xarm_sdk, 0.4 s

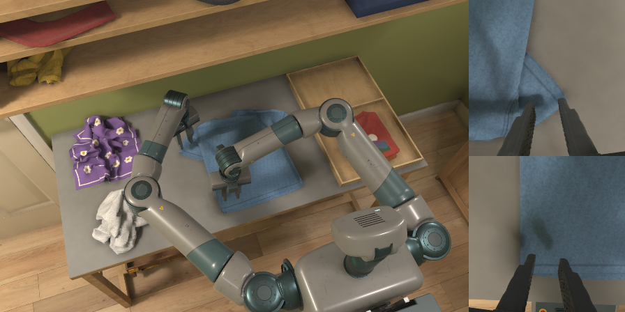R 462 210 855, 0 0 -100, -9 -100 0, 34. L 726 309 852, 1 -1 -100, -35 94 -1, 34. Base. Camera -106 368 2191, 47 -14 -87, -30 -95 -1
right.set_servo_cartesian([462.0, 209.5, 854.8, 179.8, -0.1, -5.2])
right.set_gripper_position(227)
left.set_servo_cartesian([726.5, 309.0, 851.7, -179.5, 0.4, -159.8])
left.set_gripper_position(227)
base.move(0.0, 0.0, 0.0)

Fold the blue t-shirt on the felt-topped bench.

right.set_servo_cartesian([443.3, 235.9, 849.3, 179.9, -0.1, 0.1])
left.set_servo_cartesian([720.7, 312.1, 849.2, -179.9, 0.0, -164.5])
base.move(0.0, -0.2, 0.0)
